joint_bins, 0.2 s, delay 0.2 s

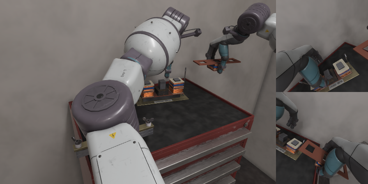R joints 138 41 -81 76 -108 77 -144, 947 -260 165, 4 0 -100, 100 -1 4, 51, tips 22 25 153, 30 96 155, 6 97 155. L joints 135 11 -77 56 63 -79 43, 1004 -29 152, 3 0 -100, -100 1 -3, 68, tips 21 -14 153, 30 -102 155, 6 -102 155. Torso joints 301. Camera 235 292 455, 86 -23 -45, -25 -97 0

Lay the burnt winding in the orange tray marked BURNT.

128 127 128 126 128 128 127 77 128 128 128 128 128 128 128 128 128 127 127 128 126 128 129 127 145 128 128 128 128 128 128 128 128 128 128
